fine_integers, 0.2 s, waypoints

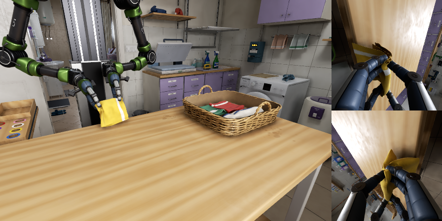R 351 -61 986, 66 29 -70, -74 9 -67, 0, tips 0 -8 146, 12 6 147, -12 7 148. L 351 42 1001, 66 -4 -75, 74 -9 66, 0, tips 0 8 146, 12 -6 148, -12 -7 148. Base. Camera 1187 -195 1263, -79 49 -36, 53 85 0
35147,-6128,98581,-16993,16537,-3761,0,0,-834,14636,1151,642,14715,-1151,658,14815,35126,4162,100121,18900,17009,6824,0,0,761,14611,1152,-642,14805,-1151,-677,14753,0,0,0

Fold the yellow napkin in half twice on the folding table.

36241,-6126,99170,-18481,18111,-1830,0,0,1013,13721,1152,-687,14106,-1151,-1005,14030,36263,4278,100341,20021,18831,4417,0,0,-1024,13741,1151,908,14101,-1151,819,14067,-26,-3,-1
